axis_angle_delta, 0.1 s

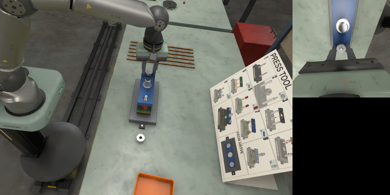R 570 93 126, 0 0 -100, -99 -14 0, 32. Base. Camera 558 -448 649, 2 61 -79, 99 9 9

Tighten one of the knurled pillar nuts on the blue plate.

position: 0.0 0.0 0.0; rotation: 0.00 0.00 -1.00 29.8; gripper: 0.0
base: 0.0 0.0 0.0
